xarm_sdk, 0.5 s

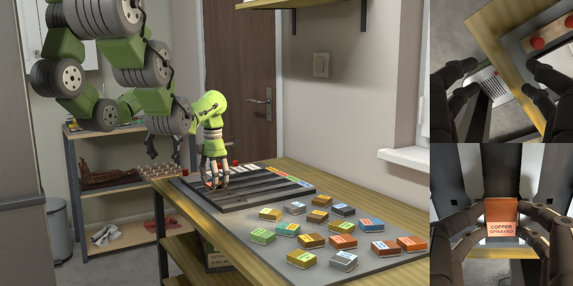R 457 194 48, -1 0 -100, 2 -100 0, 34, tips 18 -25 146, 18 25 146, -18 25 146, -18 -25 146. L 363 403 113, 0 0 -100, 84 -54 0, 58, tips 18 38 147, 18 -37 147, -18 -37 147, -18 36 147. Base. Camera -93 -1053 498, 40 89 -23, 91 -42 -4
right.set_servo_cartesian([457.2, 193.5, 48.4, -179.9, 0.3, 1.1])
right.set_gripper_position(232)
right.move_thumb(18.4, -25.1, 146.3)
right.move_index(18.4, 25.4, 146.2)
right.move_middle(-18.4, 25.0, 146.2)
right.move_ring(-18.4, -25.4, 146.0)
left.set_servo_cartesian([362.7, 403.0, 113.3, -180.0, 0.0, 57.4])
left.set_gripper_position(394)
left.move_thumb(18.4, 37.6, 147.0)
left.move_index(18.4, -36.7, 146.6)
left.move_middle(-18.4, -36.7, 146.6)
left.move_ring(-18.4, 36.4, 146.7)
base.move(0.0, 0.0, 0.0)

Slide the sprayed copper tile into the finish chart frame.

right.set_servo_cartesian([461.0, 193.8, 50.9, -179.9, 0.3, 1.1])
right.set_gripper_position(268)
right.move_thumb(18.4, -28.4, 146.6)
right.move_index(18.4, 28.4, 146.7)
right.move_middle(-18.4, 28.1, 146.7)
right.move_ring(-18.4, -28.4, 146.6)
left.set_servo_cartesian([362.9, 402.8, 113.2, -180.0, -0.1, 57.4])
left.move_thumb(18.4, 37.5, 147.0)
left.move_index(18.4, -36.5, 146.9)
left.move_middle(-18.4, -36.5, 146.9)
left.move_ring(-18.4, 36.6, 146.9)
